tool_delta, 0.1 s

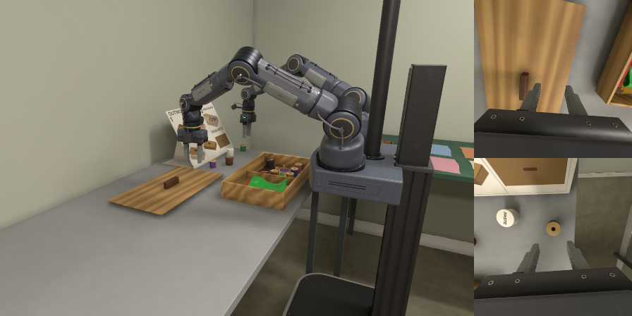R 56 408 1738, -4 100 2, 38 0 92, 50. L -171 388 1222, 0 100 0, 93 0 -36, 44. Base. Camera 510, 0 30 95, 100 -1 0

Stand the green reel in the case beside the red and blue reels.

R509502510500498508500 L483474503501499503500 B500500500
